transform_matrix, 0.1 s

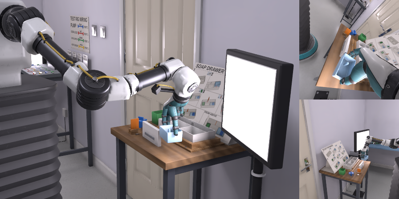R 421 -451 97, 0 -1 -100, 40 92 -1, 84, tips 15 -3 124, 24 96 125, 6 96 126, -10 41 58, -21 41 52. Base. Camera -519 -1436 543, 63 74 -24, 76 -65 0
matrix: -0.918 0.395 0.001 0.421 0.395 0.918 -0.010 -0.451 -0.005 -0.009 -1.000 0.097; gripper: 0.084; thumb: 0.015 -0.003 0.124; index: 0.024 0.096 0.125; middle: 0.006 0.096 0.126; ring: -0.010 0.041 0.058; little: -0.021 0.041 0.052
base: 0.000 0.000 0.000

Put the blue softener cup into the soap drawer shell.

matrix: -0.768 0.640 0.005 0.433 0.640 0.768 -0.004 -0.449 -0.006 0.000 -1.000 0.109; gripper: 0.070; thumb: 0.017 0.021 0.125; index: 0.023 0.082 0.126; middle: 0.006 0.086 0.125; ring: -0.010 0.042 0.057
